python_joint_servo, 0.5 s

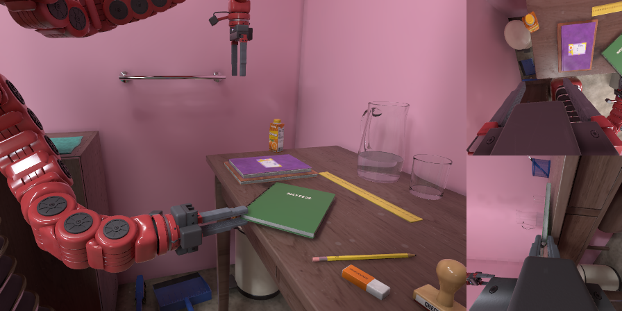R joints 60 -11 -14 26 68 -26 -23, 523 -161 15, 98 19 -2, -2 -1 -100, 13. L joints 55 36 -27 5 18 -40 6, 653 285 289, 0 0 -100, 0 -100 0, 80. Torso joints 646. Camera 358 -667 297, 27 92 -28, 96 -28 0
right.servo_j([1.047, -0.198, -0.251, 0.448, 1.195, -0.454, -0.409])
right.gripper.move(0.013)
left.servo_j([0.959, 0.635, -0.467, 0.081, 0.305, -0.692, 0.101])
left.gripper.move(0.080)
torso.move(0.646)

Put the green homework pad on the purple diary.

right.servo_j([0.938, -0.215, -0.327, 0.501, 1.095, -0.469, -0.292])
right.gripper.move(0.000)
left.servo_j([0.960, 0.634, -0.468, 0.081, 0.305, -0.692, 0.101])
